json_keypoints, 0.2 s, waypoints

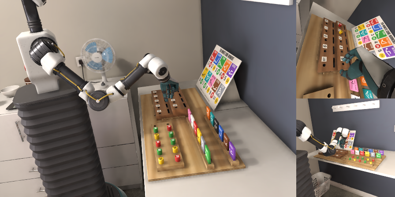R 550 -302 1031, 0 -2 -100, 71 71 -1, 30, tips 15 24 124, 23 69 125, 7 70 126, -10 40 66, -21 39 59. Base. Camera 122 -1472 1574, 24 89 -39, 94 -31 -12
{"arm": {"points": [550.8, -300.3, 1151.1, 532.7, -320.1, 1031.5, 568.0, -284.7, 1030.7], "thumb": [15.4, 24.5, 124.3], "index": [23.2, 69.2, 125.2], "middle": [6.8, 69.9, 125.6], "ring": [-10.2, 40.0, 65.9], "little": [-21.2, 38.8, 59.4]}, "base": [0.0, 0.0, 0.000]}

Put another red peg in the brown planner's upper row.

{"arm": {"points": [527.8, -354.8, 1151.3, 509.5, -373.7, 1031.5, 545.1, -338.0, 1031.1], "thumb": [15.3, 24.2, 124.8], "index": [23.2, 69.3, 125.1], "middle": [6.9, 70.5, 124.8], "ring": [-10.3, 40.6, 65.3], "little": [-20.9, 38.8, 59.5]}, "base": [0.0, 0.1, 0.000]}
